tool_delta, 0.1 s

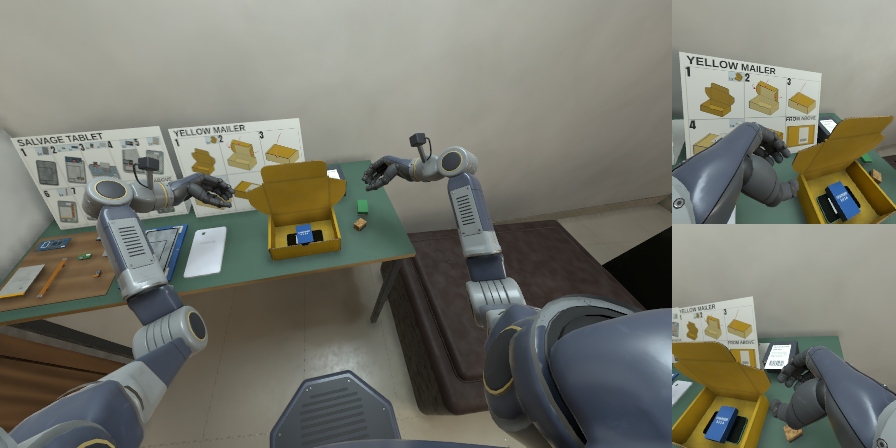R 95 423 517, -74 67 -9, -11 1 99, 25, tips 15 27 124, 21 67 125, 4 68 125, -13 68 121, -28 70 109. L -301 428 460, 75 65 12, 16 0 -99, 32, tips 15 -22 125, 21 -69 126, 4 -69 125, -13 -70 122, -28 -71 109. Base. Camera 617, 0 76 65, 100 0 0

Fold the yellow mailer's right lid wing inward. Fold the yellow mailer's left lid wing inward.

R517539524505512494495t500505499i500498500m500499500r500500500l500500500 L510472514503511499498t500496499i500504499m500502500r500502500l500502500 B500500500
